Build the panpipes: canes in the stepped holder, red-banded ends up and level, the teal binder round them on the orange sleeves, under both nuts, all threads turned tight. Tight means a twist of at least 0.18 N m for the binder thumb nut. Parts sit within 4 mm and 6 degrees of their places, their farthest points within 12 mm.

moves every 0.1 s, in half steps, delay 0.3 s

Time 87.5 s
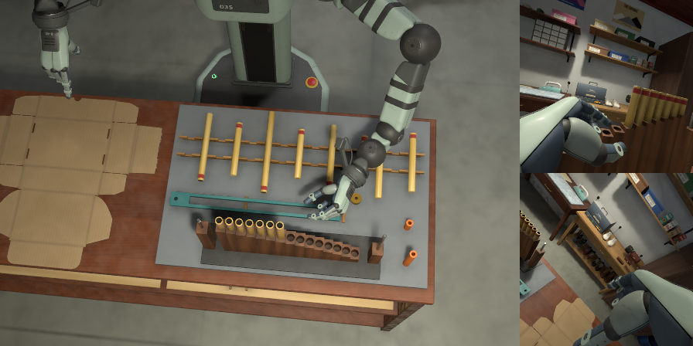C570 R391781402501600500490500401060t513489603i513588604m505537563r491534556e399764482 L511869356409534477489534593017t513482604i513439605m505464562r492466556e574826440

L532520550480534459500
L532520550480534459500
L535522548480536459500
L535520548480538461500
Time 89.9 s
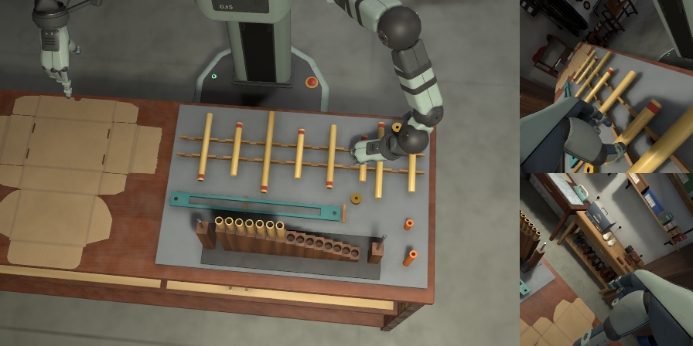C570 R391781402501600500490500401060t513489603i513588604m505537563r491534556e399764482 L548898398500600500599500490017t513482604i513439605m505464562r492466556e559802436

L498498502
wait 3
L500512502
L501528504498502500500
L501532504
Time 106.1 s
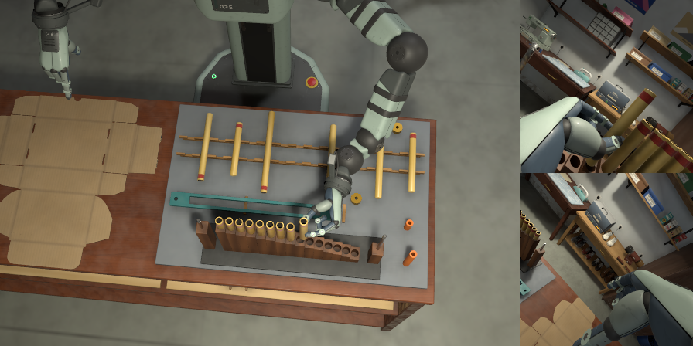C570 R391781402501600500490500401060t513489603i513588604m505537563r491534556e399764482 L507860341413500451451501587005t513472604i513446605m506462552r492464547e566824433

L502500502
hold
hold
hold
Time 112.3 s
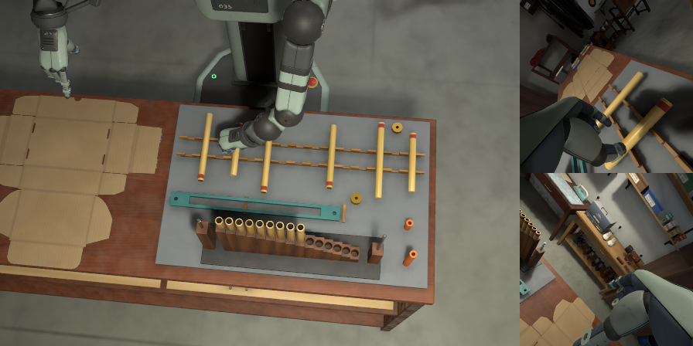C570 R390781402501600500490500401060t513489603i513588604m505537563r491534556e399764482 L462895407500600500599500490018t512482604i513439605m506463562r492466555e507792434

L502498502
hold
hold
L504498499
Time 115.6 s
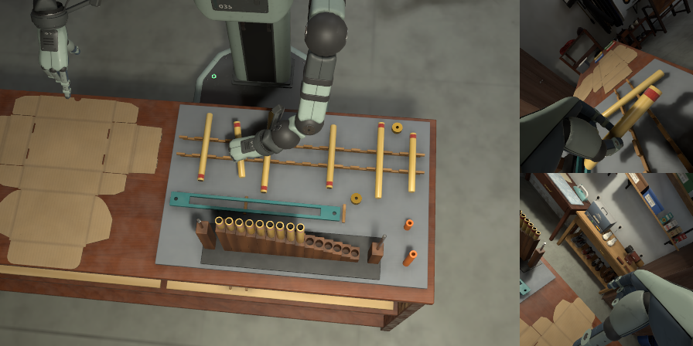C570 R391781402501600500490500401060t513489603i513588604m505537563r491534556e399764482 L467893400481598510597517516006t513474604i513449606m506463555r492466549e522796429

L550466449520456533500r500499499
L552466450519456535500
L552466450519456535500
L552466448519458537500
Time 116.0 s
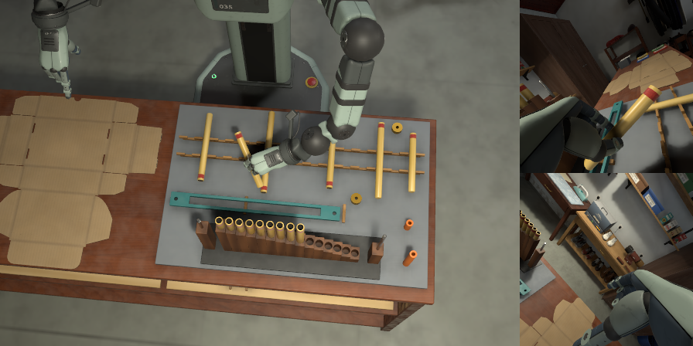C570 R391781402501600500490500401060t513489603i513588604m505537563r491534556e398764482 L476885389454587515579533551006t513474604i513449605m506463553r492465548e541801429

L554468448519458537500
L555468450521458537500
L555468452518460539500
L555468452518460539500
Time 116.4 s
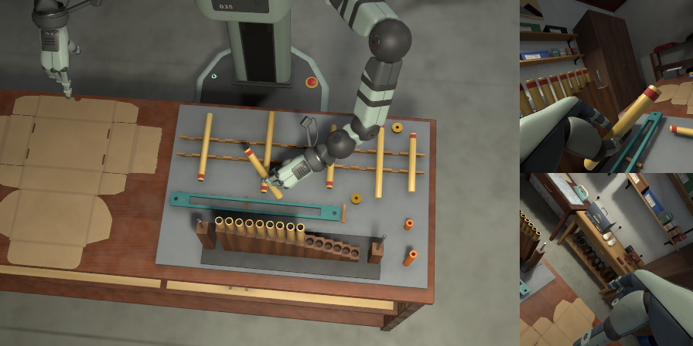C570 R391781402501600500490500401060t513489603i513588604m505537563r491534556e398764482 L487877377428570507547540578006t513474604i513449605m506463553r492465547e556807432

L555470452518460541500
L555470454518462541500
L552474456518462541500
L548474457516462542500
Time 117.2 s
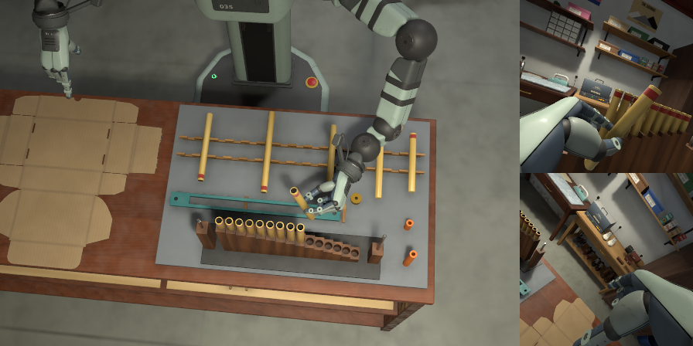C570 R391781402501600500490500401060t513489603i513588604m505537563r491534556e399764482 L510863354407520468472519594006t513474604i513449605m506463553r492465547e571819438

L489502463502494509500
L486506468
L489504483500498500500
hold
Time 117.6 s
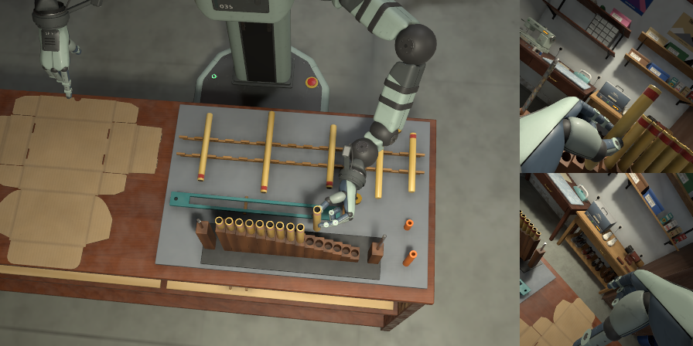C570 R391781402501600500490500401060t513489603i513588604m505537563r491534556e399764482 L515860345412501453453502588006t513474604i513449605m506463553r492465547e570823437

hold
hold
L500498502
hold
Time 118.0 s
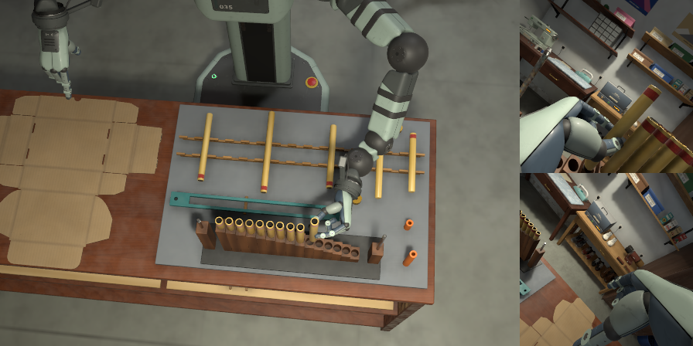C570 R391781402501600500490500401060t513489603i513588604m505537563r491534556e399764482 L514862340413500451451500587006t513474604i513449605m506463553r492465547e567824434

L496500499
L492502498
L491502496
L491502496502500500500
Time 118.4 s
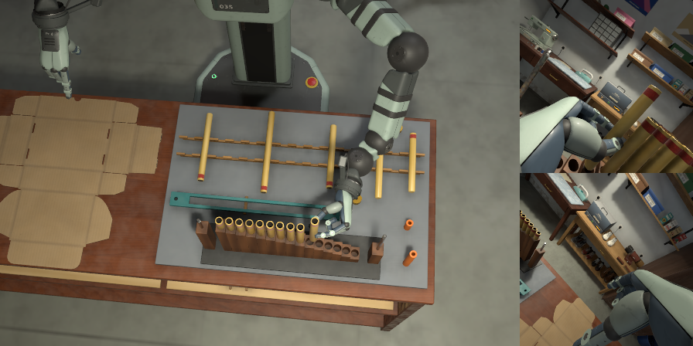C570 R391781402501600500490500401060t513489603i513588604m505537563r491534556e399764482 L514862340413500451451501587006t513474604i513449605m506463553r492465547e567824434

L494504499
L498506502
L500508502
L500512502
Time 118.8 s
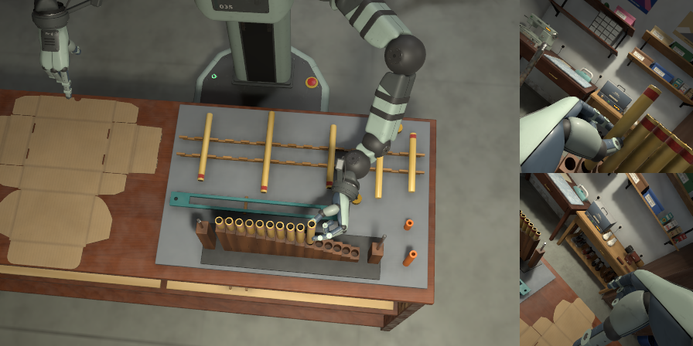C570 R391781402501600500490500401060t513489603i513588604m505537563r491534556e399764482 L512863339413500451451500587006t513474604i513449605m506463553r492465547e565825433

L499510504
hold
hold
L500498502
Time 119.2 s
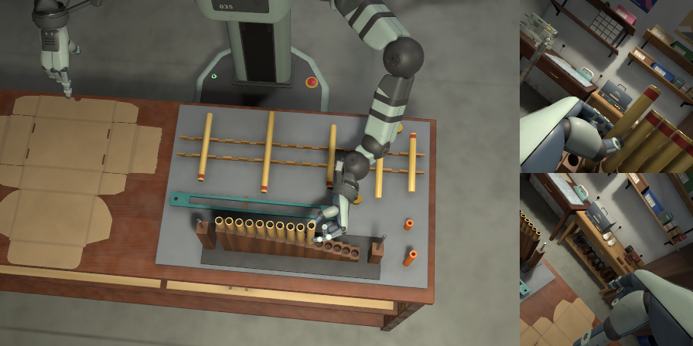C570 R391781402501600500490500401060t513489603i513588604m505537563r491534556e399764482 L512865339413500451451499587006t513474604i513449605m506463553r492465547e564826432

hold
L498504502
L498516502
L500522502
L499522504
L499516504t501495499i501504499
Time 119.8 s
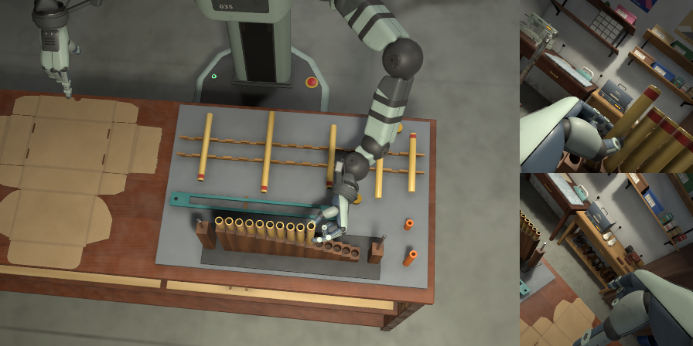C570 R391781402501600500490500401060t513489603i513588604m505537563r491534556e399764482 L512866338413500451451500587006t513474604i513449605m506463553r492465547e564827432

L500506502498500500500t501500500i500501500
Lt500501500i500499500
hold
Lt500501500i500499500
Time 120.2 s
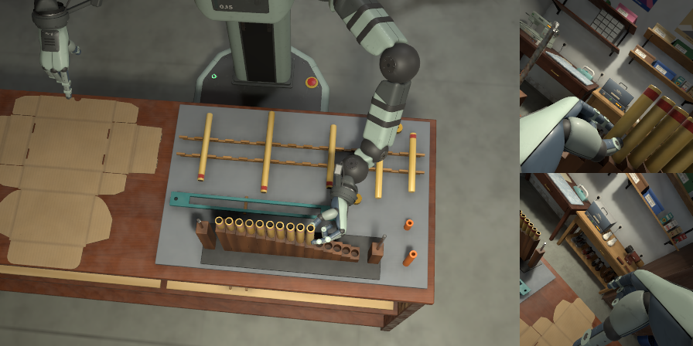C570 R391781402501600500490500401060t513489603i513588604m505537563r491534556e399764482 L512871339413500451451500587006t513475604i513448606m506463553r492465547e563831431

Lt500501500
Lt500505500i500495500
Li500494500m500502503r500501504
Lm500501506r500502505
Lt500501500m500501506r500501506
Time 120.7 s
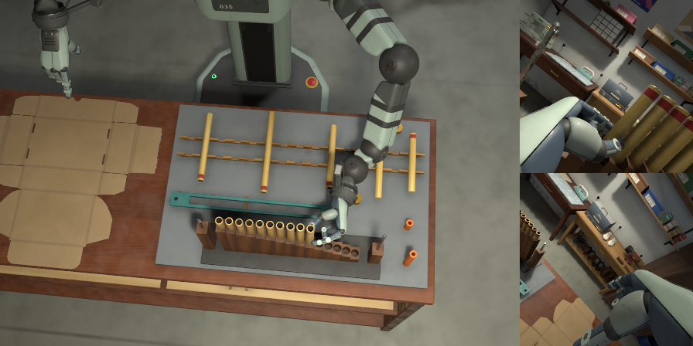C570 R391781402501600500490500401060t513489603i513588604m505537563r491534556e399764482 L512871338413500451451500587009t513476604i513447606m506463553r492465547e563831431

Lm499500505r500500504
Lt500499500m499499504r500500503
L509496508t500501500i500499499
L525494518
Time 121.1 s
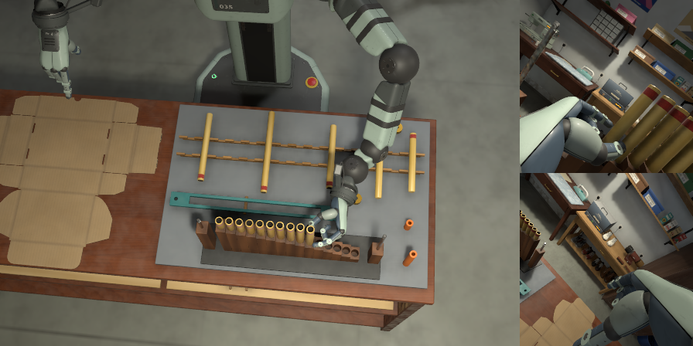C570 R391781402501600500490500401060t513489603i513588604m505537563r491534556e399764482 L512871338413500451451500587015t513481604i513441606m506464558r492466552e563831431

L540496525497504493500m500500501
L545498530493512484500t500501500
L548500535487522473500
L549504537483528464500
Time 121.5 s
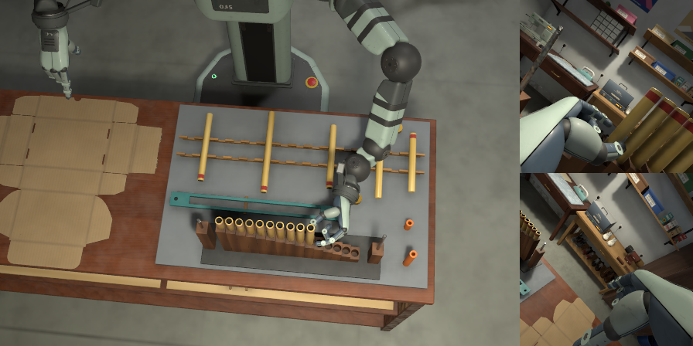C570 R391781402501600500490500401060t513489603i513588604m505537563r491534556e399764482 L514871340413500451451500587016t513481604i513440605m505463562r492466555e565830432

L549506541480530457500
L548508545481532455500
L547510547480532457500
L547510547478532457500
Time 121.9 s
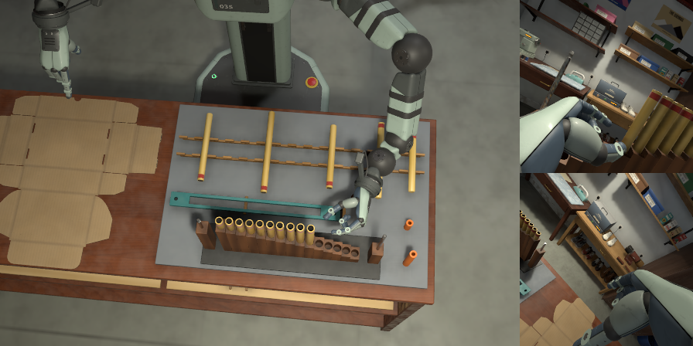C570 R391781402501600500490500401060t513489603i513588604m505537563r491534556e398764482 L525872347408514464466516593017t513482604i513440605m505464562r492466555e570829436

L547512549478534457500
L547512551480534457500
L545514550480532457500e516506512
L543514548480534459500e520510523
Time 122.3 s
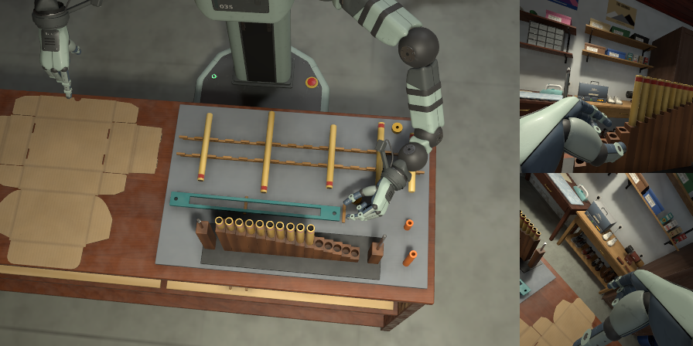C570 R391781402501600500490500401060t513489603i513588604m505537563r491534556e399764482 L536875357411541482498537593017t513482604i513440605m505464562r492466555e574828439

Re503502495 L545514548480536459500e520510521
L547514551482536459500e515506515
L547514549482536459500e512500513
L545514546482538459500e511498508
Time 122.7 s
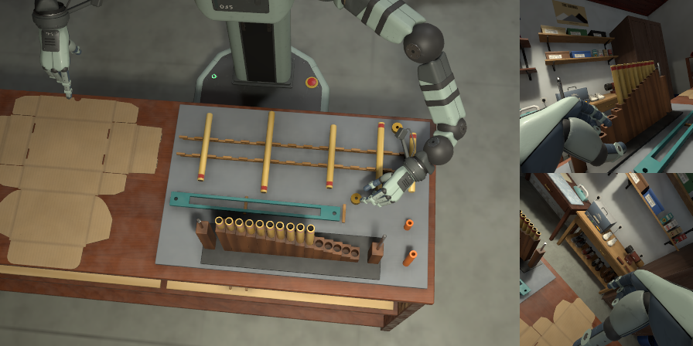C570 R391781402501600500490500401060t513489603i513588604m505537563r491534556e398764482 L547880368425566495534545582017t513482604i513440605m505464562r492466555e578829443

L545514546484540462500e508498510
L546514544483542464500e507500508
L544516544485542464500e500498500
L544516542485544464500e497496495
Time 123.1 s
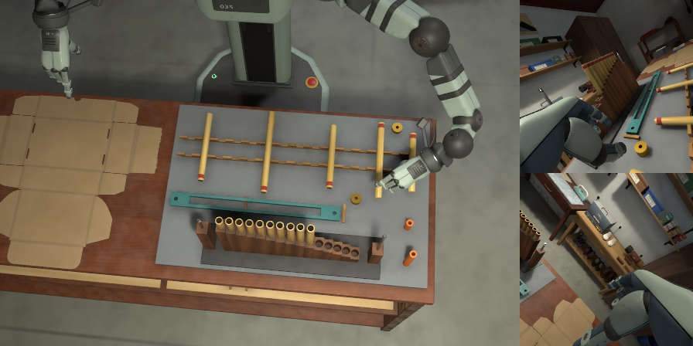C570 R391781402501600500490500401060t513489603i513588604m505537563r491534556e399764482 L558884378448586502568540562017t513482604i513440605m505464562r492466555e581829446

L543514538487546467500
L540514535488546469500
L537518530492546472500
L532522525493544474500
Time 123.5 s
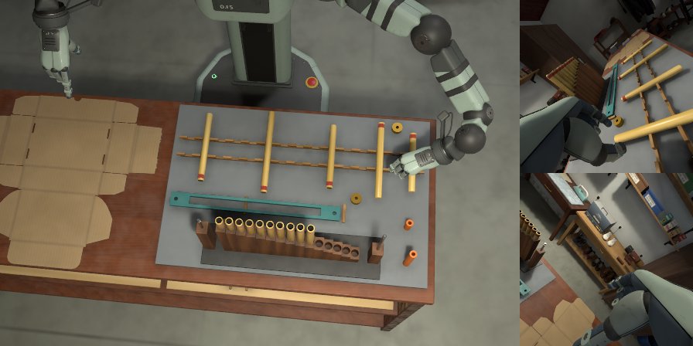C570 R391781402501600500490500401060t513489603i513588604m505537563r491534556e399765482 L570888388474597503592523531017t513482604i513440605m505464562r492466555e581828447

L519528518495532483500
L506534509498516491500
L501530504
hold
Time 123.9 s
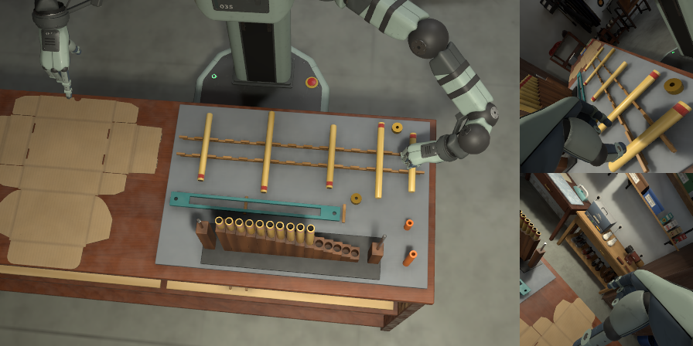C570 R391781402501600500490500401060t513489603i513588604m505537563r491534556e399764482 L580893394496600501600504496017t513482604i513440605m505464562r492466555e580830445

hold
hold
hold
hold
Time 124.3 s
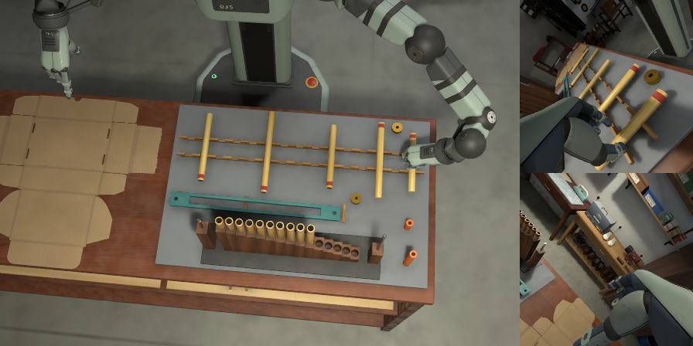C570 R391781402501600500490500401060t513489603i513588604m505537563r491534556e399764482 L581899395500600500599500489017t513482604i513440605m505464562r492466555e579833444

L495498503
L493496505
hold
hold
L497512504
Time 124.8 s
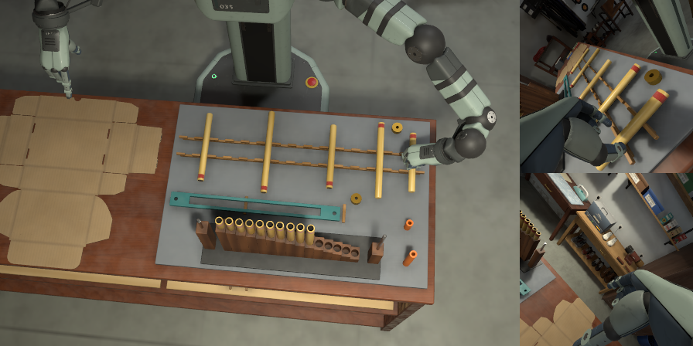C570 R391781402501600500490500401060t513489603i513588604m505537563r491534556e399764482 L581899395500600500599500489017t513482604i513440605m505464562r492466555e579833444

L497528504
L498532502
L498526502t500498500
L497514504t500495500i500503500
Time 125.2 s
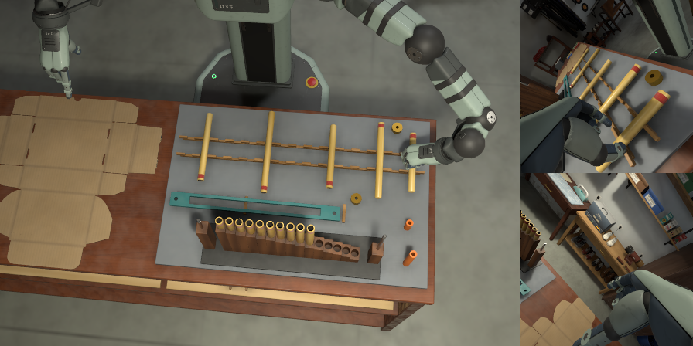C570 R391781402501600500490500401060t513489603i513588604m505537563r491534556e399764482 L580899395500600500599500489017t513482604i513440605m505464562r492466555e578833443

L497502504500500500500
Lt500495500
Lt500496500i500503500
Lt500496500i500503500
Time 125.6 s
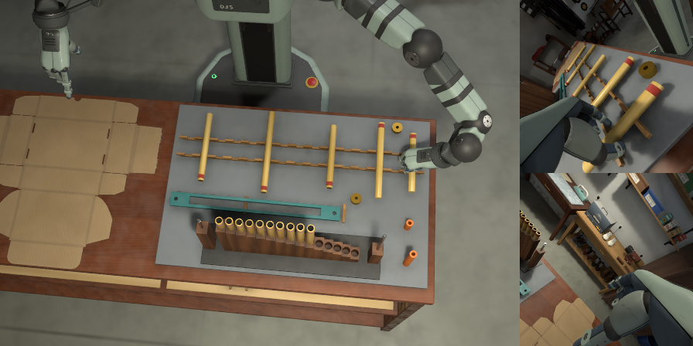C570 R391781402501600500490500401060t513489603i513588604m505537563r491534556e399764482 L580905395500600500599500489015t513480604i513440605m505464562r492466555e578837443

Lt500496500
Lt500498500i500503500
Lt500501500i500503500
Li500503501
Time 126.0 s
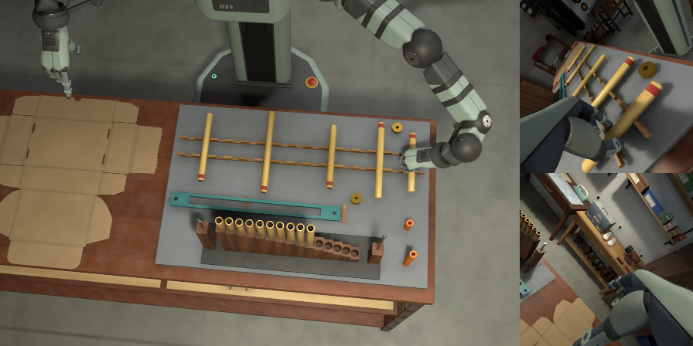C570 R391781402501600500490500401060t513489603i513588604m505537563r491534556e399764482 L580905395500600500599500489008t513475604i513444605m505464562r492466555e578837443

Lt500499500i499500500
Lt500493499i500503499m500500499
Lt501489497i501508497m500500497r500500498
hold
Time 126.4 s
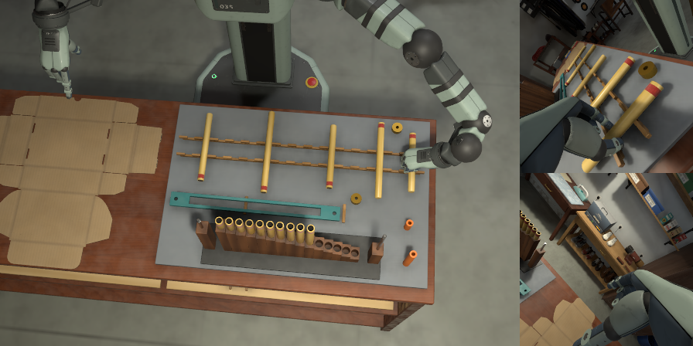C570 R391781402501600500490500401060t513489603i513588604m505537563r491534556e399764482 L580905395500600500599500489007t513475605i513446606m505464562r492466555e578837443

L497496504t501490497i501508498m500500497r500500497
L497478504m500500497
L496460501500496502500r500500498
L486458497502484509500i501509497m500500497r500500498
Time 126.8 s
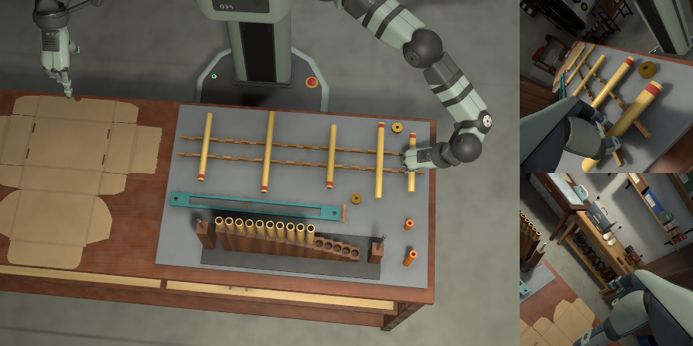C570 R391781402501600500490500401060t513489603i513588604m505537563r491534556e399764482 L580905395500600500599500489005t513473604i513447605m505463560r492466553e578837443

L477462491506470518500r500500498
L467464483509460526500
L458466477510454531500m500500498r500500498
L453468472511454533500
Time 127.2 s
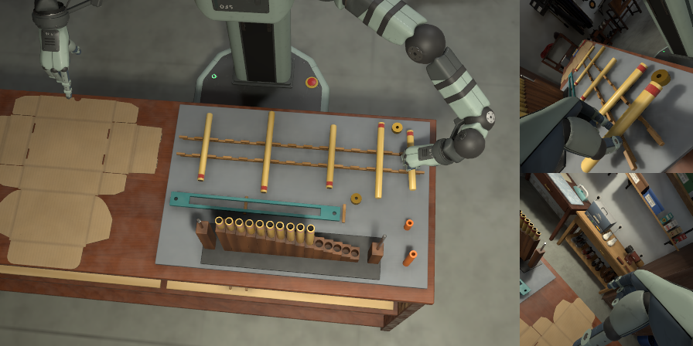C570 R391781402501600500490500401060t513489603i513588604m505537563r491534556e399764482 L578898394495600501600505498004t513472604i513447605m505463556r492466551e579833444

L451466469513456535500
L449466469515456536500m500499498r500499499
L448466466516458538500
L448466465518460541500
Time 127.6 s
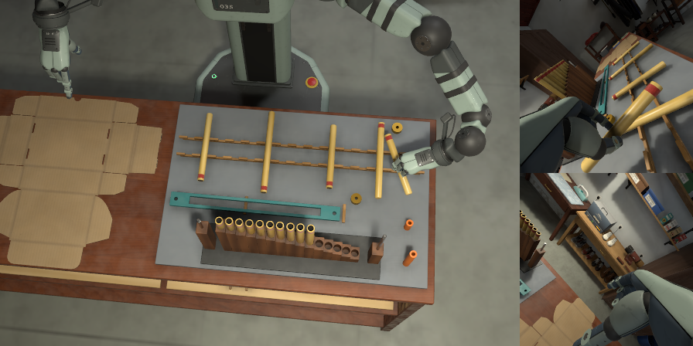C570 R391781402501600500490500401060t513489603i513588604m505537563r491534556e399764482 L569891388471596504591526532004t513472604i513447605m505463554r492466549e582830448

L449468463518460541500
L449468461518462541500r499499499
L449466461520464541500
L449468461522464543500
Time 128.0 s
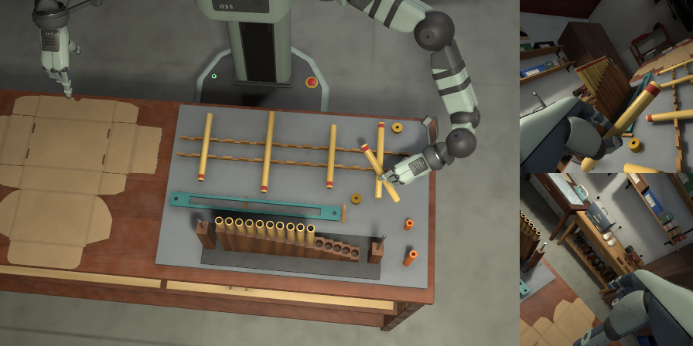C570 R391781402501600500490500401060t513489603i513588604m505537563r491534556e399764482 L557884379443582503565543562005t513472604i513447605m505462553r492465548e584829450

L449466461520464543500e497502495
Re503502496 L451468459520466543500
L451468459522468543500
L451468459523466544500
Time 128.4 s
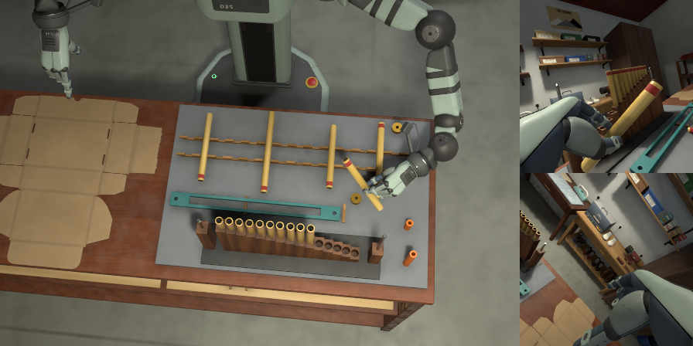C570 R391781402501600500490500401060t513489603i513588604m505537563r491534556e399764482 L545876370420560495530547583005t513472604i513447605m505462552r491464547e585830451

L453468461522466543500
L453470461522466543500
L455474462523466544500
L457476462522466541500
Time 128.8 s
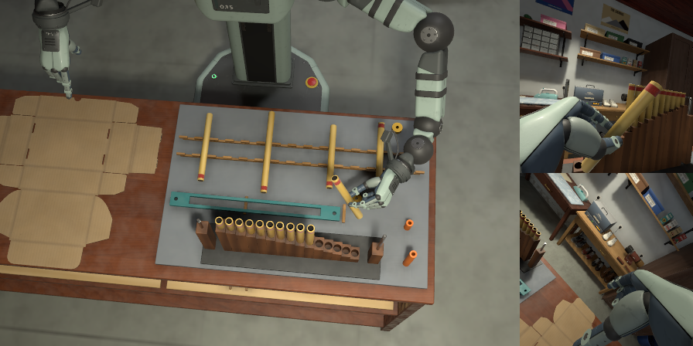C570 R391781402501600500490500401060t513489603i513588604m505537563r491534556e399764482 L534868359408533480493535593005t513472604i513447605m505462552r491464547e584830450

L461480463520468539500
L465490464516476530500
L471498463510484519500
L477504462
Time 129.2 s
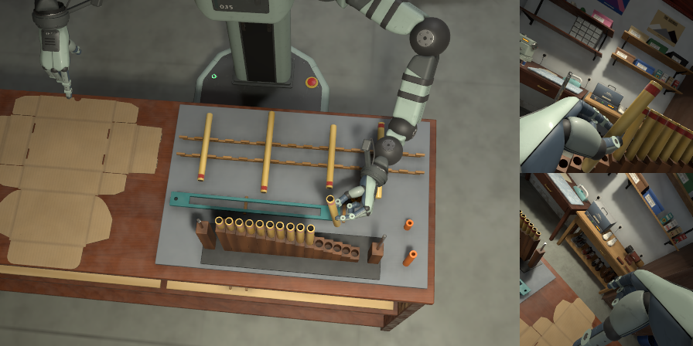C570 R391781402501600500490500401060t513489603i513588604m505537563r491534556e399764482 L525863350409508460461512591005t513472604i513447605m505462552r491464547e581830447

L482506468
L491502484
L496500497
hold
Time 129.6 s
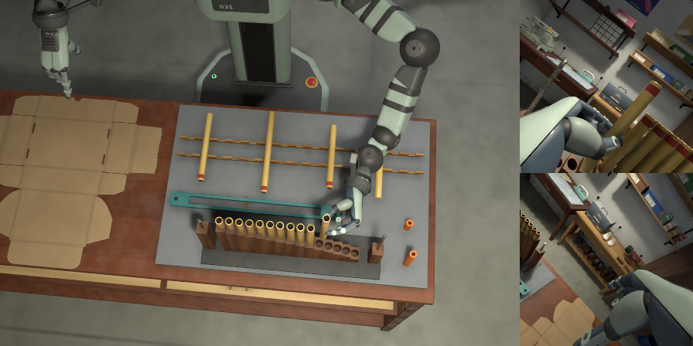C570 R391781402501600500490500401060t513489603i513588604m505537563r491534556e399764482 L519863341412500452452500588005t513472604i513447605m505462552r491464547e575831440

hold
hold
hold
L502498502t500490497r500499500
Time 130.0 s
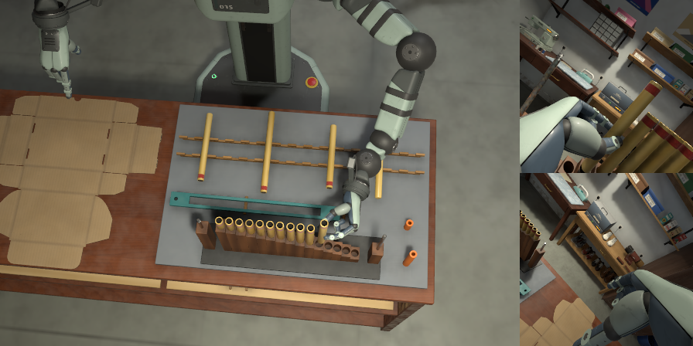C570 R391781402501600500490500401060t513489603i513588604m505537563r491534556e399764482 L518863340412500452452501588005t513472604i513447605m505462552r491464547e573832438

hold
L502498502
hold
hold
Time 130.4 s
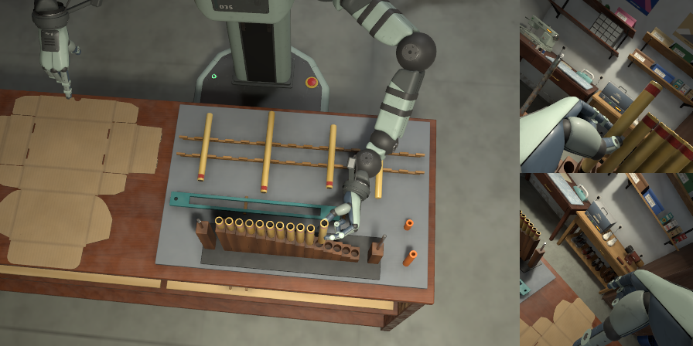C570 R391781402501600500490500401060t513489603i513588604m505537563r491534556e399764482 L519863340412500452452501588005t512472604i513447605m505462552r491464547e573832438

hold
L494500499502500500500
L490502498502500502500
L490502498502500502500
L492502498502500502500
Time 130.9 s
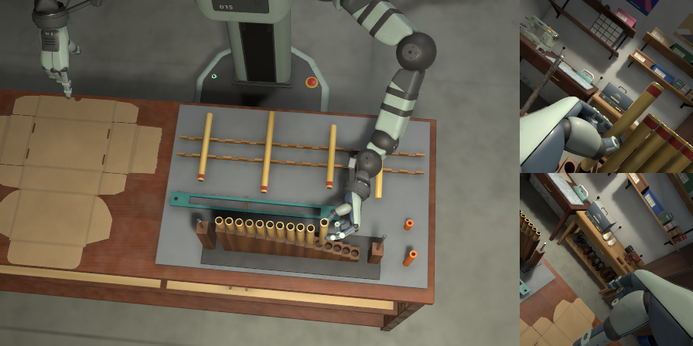C570 R391781402501600500490500401060t513489603i513588604m505537563r491534556e399764482 L519863339412500452452500588005t512472604i513447605m505462552r491464547e573832438

L496504501
L498508502
L500510502
L500510502
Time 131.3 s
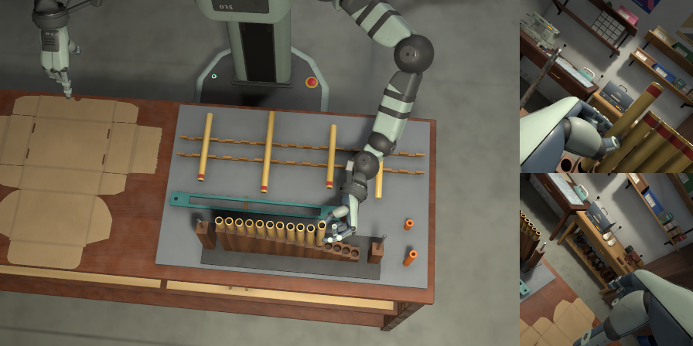C570 R391781402501600500490500401060t513489603i513588604m505537563r491534556e399764482 L517864338412499452452498588005t512472604i513447605m505462552r491464547e572832437

L499506504
hold
hold
hold
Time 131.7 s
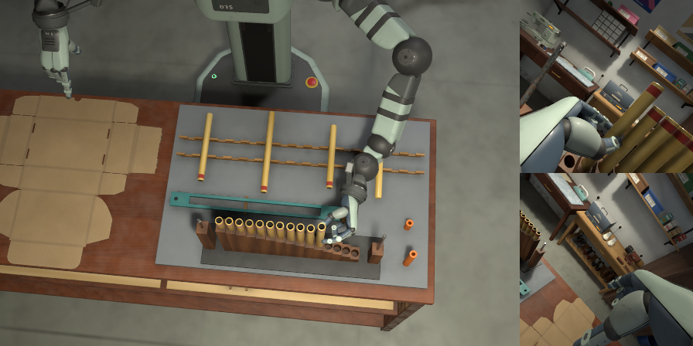C570 R391781402501600500490500401060t513489603i513588604m505537563r491534556e399764482 L517867338412499452452498588005t512472604i513447605m505462552r491464547e571834437

L500510502
L500522502
L498524502
L498520502t501493498i501506498
L499510504t500498500i500502500
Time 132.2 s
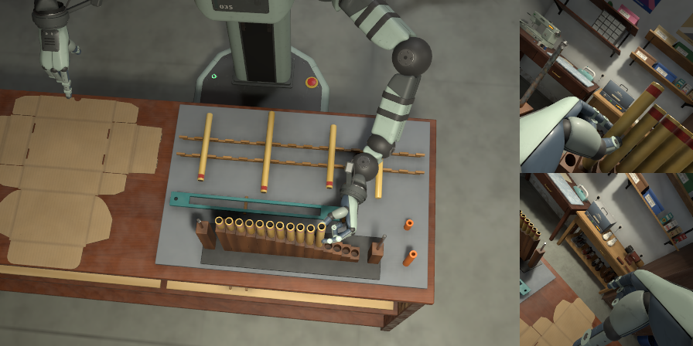C570 R391781402501600500490500401060t513489603i513588604m505537563r491534556e399764482 L517868339412499452452498588005t512472604i513447605m505462552r491464547e571835436

Lt500501500i500499500
hold
Lt500501500
Lt500501500i500499500
